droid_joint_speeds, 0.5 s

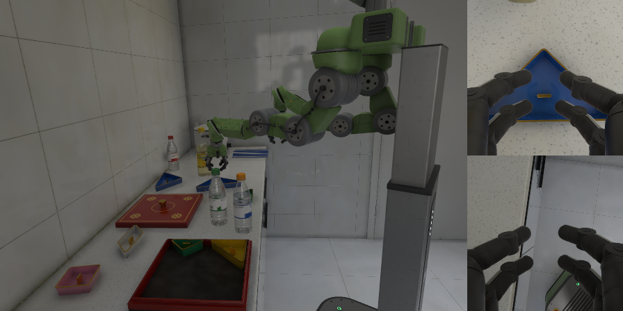R joints -5 -25 95 51 111 132 -91, 529 -247 216, 27 -32 -91, -77 -64 0, 27, tips 18 -22 146, 18 22 146, -18 22 146, -18 -22 146. L joints -11 38 44 7 37 -76 77, 738 5 107, 35 -32 -88, -67 -74 0, 27, tips 18 22 146, 18 -22 147, -18 -22 146, -18 19 147. Torso joints 710. Base. Camera -222 1059 538, 61 -75 -26, -79 -61 -6

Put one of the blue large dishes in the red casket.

[0.00, 0.00, 0.02, -0.02, 0.00, 0.00, 0.00, 0.78, 0.000, 0.000, 0.000, 0.000, 0.000, 0.000, 0.000, 0.000, 0.000, 0.000, 0.000, 0.000, -0.01, -0.01, -0.05, 0.05, -0.03, 0.06, 0.04, 0.78, 0.000, 0.000, 0.000, 0.000, 0.000, 0.000, 0.000, 0.000, 0.000, 0.000, 0.003, 0.001, -0.004, 0.000, 0.000, 0.000]
